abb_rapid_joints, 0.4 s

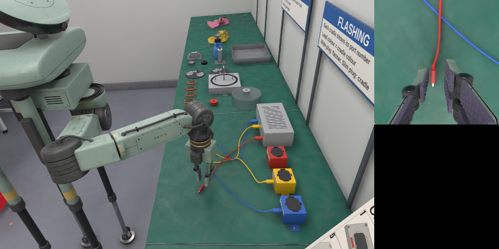R joints 84 105 -84 115 106 -89 145, 621 -183 851, 0 0 -100, 92 -40 0, 21. Torso joints 580. Base. Camera 653 -841 1525, -8 82 -57, 99 4 -9
MoveAbsJ [84.2,104.8,-84.1,115.1,105.8,-89.0,144.9], vmax, fine, tool0;
g_MoveTo 21.1;
Set_torso [579.9];
Set_base [0.0,0.0,0.0];

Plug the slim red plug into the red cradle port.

MoveAbsJ [86.9,107.3,-80.8,113.8,109.4,-91.1,144.3], vmax, fine, tool0;
g_MoveTo 35.1;
